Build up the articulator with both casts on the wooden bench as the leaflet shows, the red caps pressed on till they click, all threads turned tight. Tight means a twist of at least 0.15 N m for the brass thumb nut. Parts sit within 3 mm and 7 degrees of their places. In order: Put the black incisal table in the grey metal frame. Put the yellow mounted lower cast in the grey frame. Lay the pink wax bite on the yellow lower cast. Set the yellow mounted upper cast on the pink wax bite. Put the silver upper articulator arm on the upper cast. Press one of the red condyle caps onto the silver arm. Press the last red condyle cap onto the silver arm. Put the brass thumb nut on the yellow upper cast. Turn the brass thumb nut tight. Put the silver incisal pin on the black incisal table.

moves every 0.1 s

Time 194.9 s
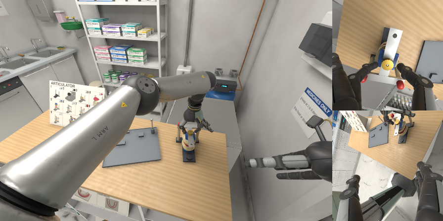C539 R565586298443575535582552522126t500425645i523574647m500574647r477574647e644567220 L532636378500600500401500488040t500530645i523397629m500472646r477397629e483548323

Lt500498500i500501500m500503500r500501500
Lm500498501
L498500498500503500500i500498498r500498498
L498500498500518499500i500498498r500498498
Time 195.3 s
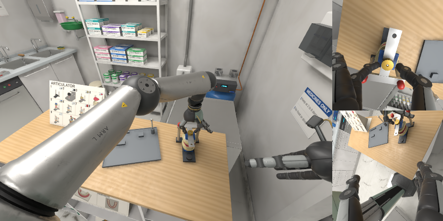C539 R565586298443575535582552522126t500425645i523574647m500574647r477574647e644567220 L532637378500600500401500490036t500528645i523401632m500474647r477401632e483548323

L498499498500535499500
L497499498500543500500i500496496m500499500r500496496
L497499498500541500500i500496496r500497498
L498499498500526499500
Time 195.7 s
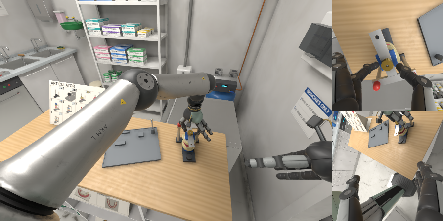C539 R565586298443575535582552522126t500425645i523574647m500574647r477574647e644567220 L532636378500600500413500549038t500529645i523401632m500473647r477400631e482544323

Lr500497497
hold
hold
hold
L498498499
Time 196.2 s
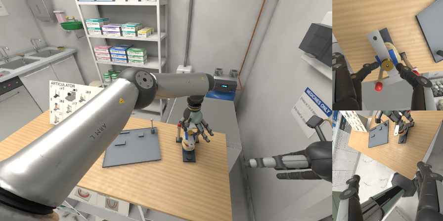C539 R565586298443575535582552522126t500425645i523574647m500574647r477574647e644567220 L532637377500600500414500552038t500529645i523401633m500473647r477398629e481544323

Lt500498500m500502500
L499499498t500495500m500506500
L499501498t500491500m500509500
Lt500495500m500505500
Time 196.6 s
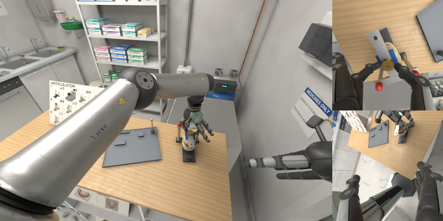C539 R565586298443575535582552522126t500425645i523574647m500574647r477574647e644567220 L532637378500600500414500552027t500523645i523401633m500479647r477398629e482544323

Lt500495500m500506500
Lt500496499i500496497m500507498
Lt500488496i500499499m500519493r500505504
Lt500481492i500503502m500529486r500506505
Lt500479491i500506505m500531484r500506505
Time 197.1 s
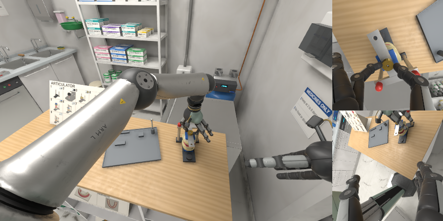C539 R565586298443575535582552522126t500425645i523574647m500574647r477574647e644567220 L532637378500600500414500552023t500522645i523400632m500481647r477400631e482544323

Lt500479491i500506505m500531484r500506505
L499499498i500506505m500531485r500506505
L499500498i500506504r500507505
L498501498500500500500r500507504
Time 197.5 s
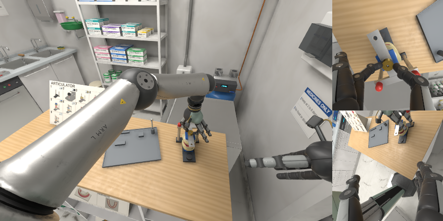C539 R565586298443575535582552522126t500425645i523574647m500574647r477574647e644567220 L533637378500600500414500552022t500521644i523409638m500481646r477408638e482544323

Li500503502r500506504
Li500505503r500507504
hold
hold
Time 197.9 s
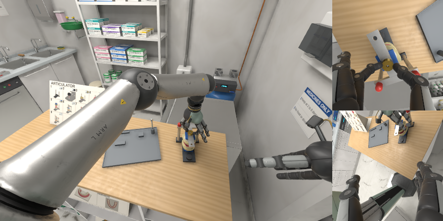C539 R565586298443575535582552522126t500425645i523574647m500574647r477574647e644567220 L532637378500600500414500552022t500521644i523414642m500481646r477416643e482544323

Lt500478491i500503501m500533483r500503501
L499502498
L499502498500506500500i500503501m500534483r500503501
L498502498500516500500i500504502r500503501
L498502498500523500500i500505502
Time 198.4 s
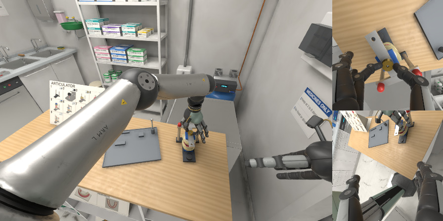C539 R565586298443575535582552522126t500425645i523574647m500574647r477574647e644567220 L533637378500600500420500561022t500521644i523418643m500481646r477421644e482544323

L498502498500525500500
L498502498500526500500
L498502498500526500500
L499502498500526500500
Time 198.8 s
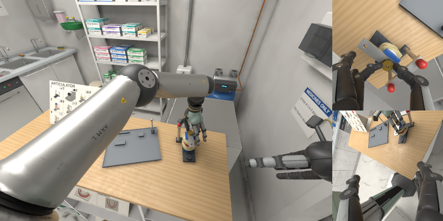C539 R565586298443575535582552522126t500425645i523574647m500574647r477574647e644567221 L532637378499600501449499586022t500521644i523423645m500481646r477422645e482541322

L499503498499526500500
L498502498499526500500
L498502498500526499500
L498503498500526500500
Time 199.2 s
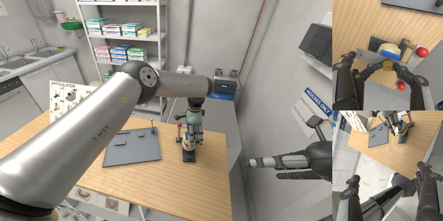C539 R565586298443575535582552522126t500425645i523574647m500574647r477574647e644567221 L533637378500600500484499599021t500521644i523423645m500482646r477422645e482538322

L498503498500526500500
L498503498500526500500
L498503498500526500500
L499502498500526501500
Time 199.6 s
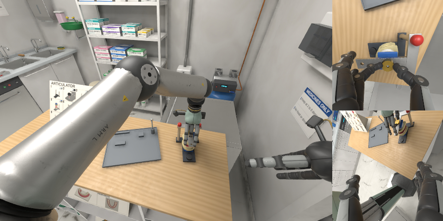C539 R565586298443575535582552522126t500425645i523574647m500574647r477574647e644567221 L533637378499600501522499598021t500521644i523423645m500482646r477422645e483536321

L499502498500526501500
L499503498500526500500
L498503498500527500500
L498502498500523500500
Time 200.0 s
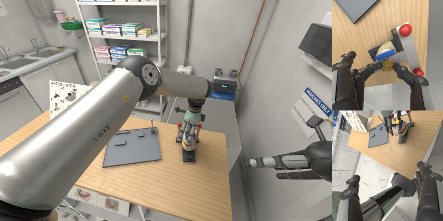C539 R565586298443575535582552522126t500425645i523574647m500574647r477574647e644567221 L533637378499600501553499585021t500521644i523423645m500482646r477422645e484536320

L498503498501516500500
L499503498501511501500
L499503498500510501500
L499503498500510500500m500532484
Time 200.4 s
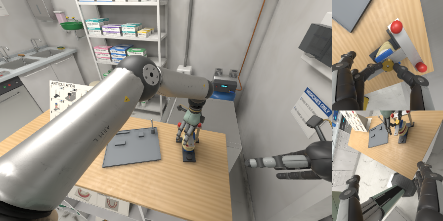C539 R565586298443575535582552522126t500425645i523574647m500574647r477574647e644567221 L533638378498600503571500570021t500521644i523423645m500482646r477422645e484536320

L499503498500509500500
L499499499500499500500
hold
hold
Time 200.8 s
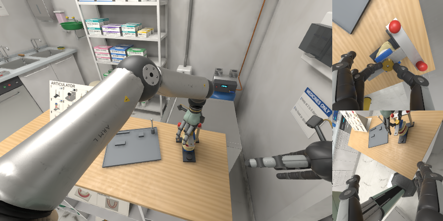C539 R565586298443575535582552522126t500425645i523574647m500574647r477574647e644567220 L533638378498600503572500569021t500521644i523423645m500482646r477422645e484536320

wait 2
Lt500482493m500527488
L498498499t500493498m500511497
Lt500501500m500500501
Lm500499500
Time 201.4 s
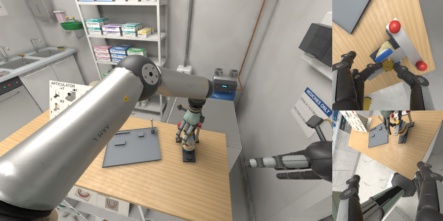C539 R565586298443575535582552522126t500425645i523574647m500574647r477574647e644567220 L533637377498600503573500569023t500522645i523423645m500481647r477422645e484536320

hold
Lt500501500m500500499
Lt500502499m500498499
Lt500506500i500493497m500494500r500493497
Lt500506500i500484491m500494500r500484492
Lt500504500i500484491r500484490
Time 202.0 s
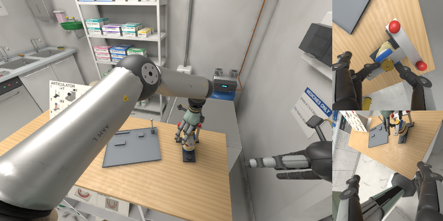C539 R565586298443575535582552522126t500425645i523574647m500574647r477574647e644567220 L533637377498600503573500568034t500527644i523416642m500475646r477414642e483535320

Lt500501500i500485490m500498500r500486490
Li500489492r500492493
L499500499i500493494r500491492
L499500500i500496496r500492493
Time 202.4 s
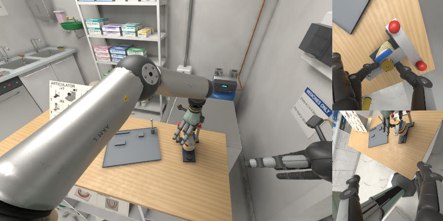C539 R565586298443575535582552522126t500425645i523574647m500574647r477574647e644567220 L533637378498600503573500568037t500528644i523400631m500473646r477403634e484536320

Lr500493494
L499499499r500493494
Lr500496496
Li500499500r500498498
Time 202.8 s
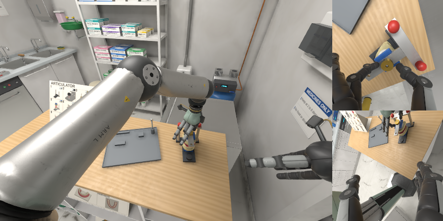C539 R565586298443575535582552522126t500425645i523574647m500574647r477574647e644567220 L533637378498600503573500568037t500528644i523398629m500473646r477398629e484536320

Re500507506 L496497500t500498500m500503500e500506500
L493494502e498503500
L487488505501502501500t500491498i500504503m500514496r500504503e496499501
L481480509502503502500t500499500i500501500m500502500r500499500e493495502
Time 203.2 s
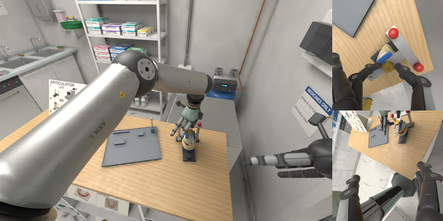C539 R565584298443575535582552522126t500425645i523574647m500574647r477574647e644566221 L529632380497600504574500567025t500524644i523399631m500481645r477400631e482534320

L473474512503504503500t500497500i500500499m500504500r500499500e490495504
L467469515503505504500t500501501i500498498m500496502r500498498e486493504
L464465518503505504500i500499500m500497501e487489502
L463464519503505504500r500499499e487491502
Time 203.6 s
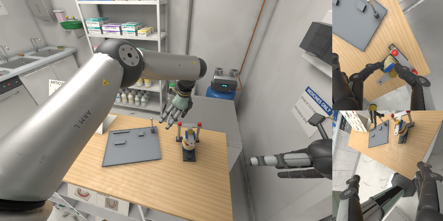C539 R565585298443575535582552522126t500425645i523574647m500574647r477574647e644566221 L516619387492599509579501562028t500524645i523397629m500478646r477400632e475529322

L463463518504506504500i500500501r500498498e487491502
L463464518504506504500
L462464518504506504500r500497497
L463464517504506504500i500498498
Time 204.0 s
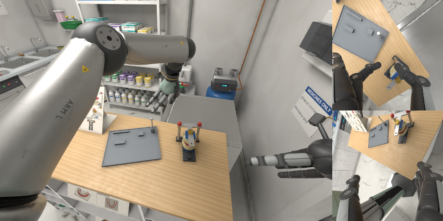C539 R565584298443575535582552522126t500425645i523574647m500574647r477574647e644566221 L500603396488598516584502554029t500525645i523399631m500478646r477401632e467521322

L462465518504506504500i500498498r500497497e491490498
L460467519505505504500e490492500
L462483519504505504500e486498501
L464508517504506503500r500497498e480508509
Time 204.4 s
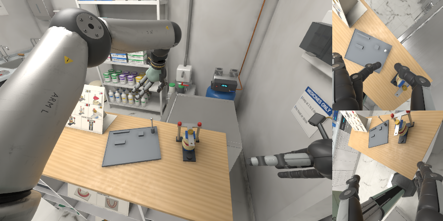C539 R565585298443575535582552522126t500425645i523574647m500574647r477574647e644566221 L484593405484596523588503547029t500525645i523399631m500478646r477401633e460516321

L473532513503504502500i500497497e478521514
L485546506502502501500r500496497e484527515
L495552501e490532514
L499553498e494534513
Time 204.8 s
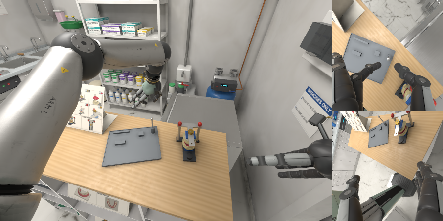C539 R566584298443575535582552522126t500425645i523574647m500574647r477574647e644566221 L479610408483595525590504544029t500525645i523399631m500478646r477398630e452526327

L500549497e498533511
L499542498e501531509
L499531499e501526506
L498520498
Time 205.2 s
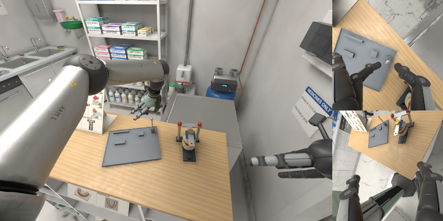C539 R565584298443575535582552522126t500425645i523574647m500574647r477574647e644566221 L479629408483595525590504544029t500525645i523399631m500478646r477399630e450538331

L498510498
hold
L499500499
hold
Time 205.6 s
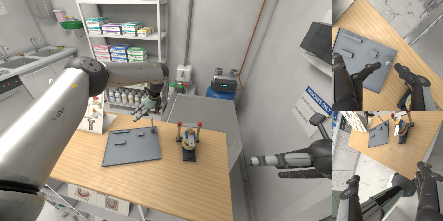C539 R565584298443575535582552522126t500425645i523574647m500574647r477574647e644566221 L479631408483595526590504544029t500525645i523399631m500478646r477399630e450540331

hold
L499501499
L499504499
L499508498
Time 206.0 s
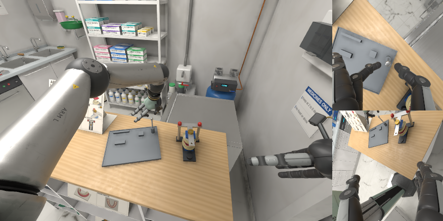C539 R566584298443575535582552522126t500425645i523574647m500574647r477574647e644566221 L479633408483595526590504544029t500525645i523399631m500478646r477399630e451541331

L500511498500500501500
L500513498
L500513499t500499500i500498498m500501500
L499509499t500496500m500505500
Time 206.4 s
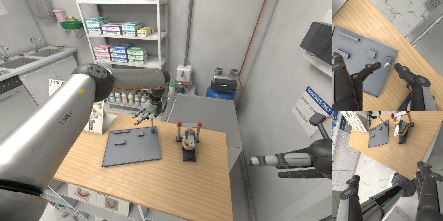C539 R565584298443575535582552522126t500425645i523574647m500574647r477574647e644566221 L480638408482595526590505544028t500524645i523400631m500478646r477399630e452544331

L498505499
L498502498t500496500m500505500
Lt500496500m500505500
Lt500496500
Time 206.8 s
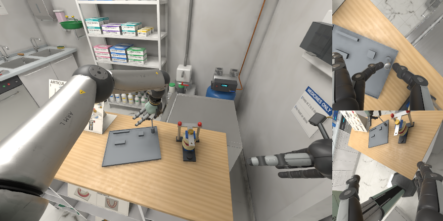C539 R565584298443575535582552522126t500425645i523574647m500574647r477574647e644566221 L480640408482595526590505544017t500519645i523400632m500484647r477399630e452545332

Lt500496500m500504500
Lt500496500m500505500
Lt500496500m500505500
Lt500498499m500504498
Lt500493497i500500499m500513494r500501501
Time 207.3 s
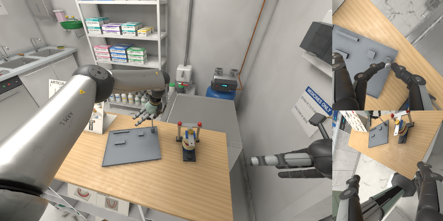C539 R566584298443575535582552522126t500425645i523574647m500574647r477574647e644566221 L480639408482595526590505544011t500517645i523400632m500487647r477399631e452545332

Lt500487494i500503503m500521489r500504504
L498499499t500485494i500506504m500522489r500507506
L498497499i500506504m500522489r500507506
L498494499t500485494i500507505r500507505
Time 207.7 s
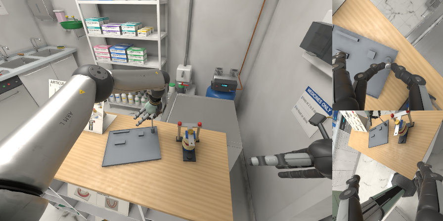C539 R565584298443575535582552522126t500425645i523574647m500574647r477574647e644566221 L480639408482595526590505544009t500515644i523407637m500489646r477406636e452545331

L499489499i500507504r500505504
L499484498i500507504r500505503
L499479498i500506504r500505503
L499477499i500507504
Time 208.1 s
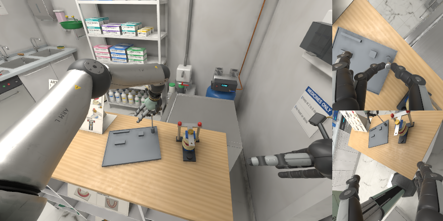C539 R565584298443575535582552522126t500425645i523574647m500574647r477574647e644566221 L480632408483595526590504544009t500515644i523415642m500489646r477413641e451541331

L499479499i500505503r500504502
L499482499i500502501r500504502
L499488498i500501500r500504502
L498492498r500504502
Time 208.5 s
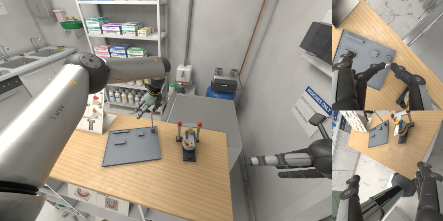C539 R565584298443575535582552522126t500425645i523574647m500574647r477574647e644566221 L480626408482595526590505544009t500515644i523419644m500489646r477417643e451537330

hold
Li500503501r500504502
hold
hold
L502498496
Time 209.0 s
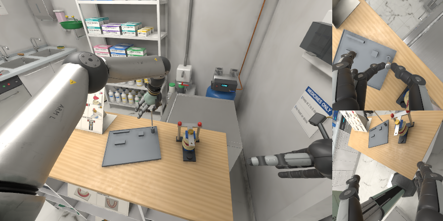C539 R565584298443575535582552522126t500425645i523574647m500574647r477574647e644566221 L480625408482595526590505544009t500515644i523422645m500489646r477421645e451537330

L507496492501501500500
L514492485501502500500
L519489478500502500500
L526486472500503500500
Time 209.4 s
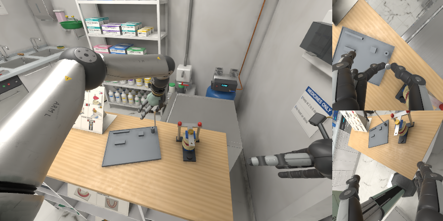C539 R565584298443575535582552522126t500425645i523574647m500574647r477574647e644566221 L486622402483595527591504542009t500515644i523422645m500489646r477421645e451533329

L532485468500504499500
L535483466500504499500
L536483465499504500500e517483492
L535483465499504500500e521482491
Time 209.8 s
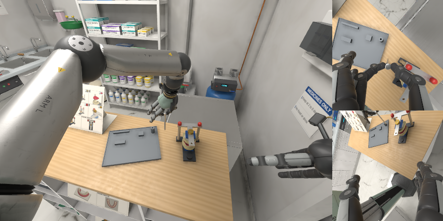C539 R566584298443575535582552522126t500425645i523574647m500574647r477574647e644566221 L499617390485595528593503537009t500515644i523422645m500489646r477421645e454527327

L535483465500504500500e523479488
L535483465500504500500e523482488
L534482466500504500500e525483486
L534483466499504500500e526482483
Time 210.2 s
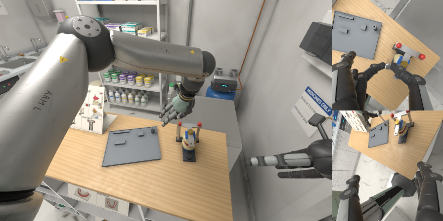C539 R565585298443575535582552522126t500425645i523574647m500574647r477574647e644566221 L515610375486595529595504532009t500515644i523422645m500489646r477421645e463518321

L533484467499504500500e525486484
L529490471500503499500e522491487
L523498476500503499500e520493488
L512505487e515498493
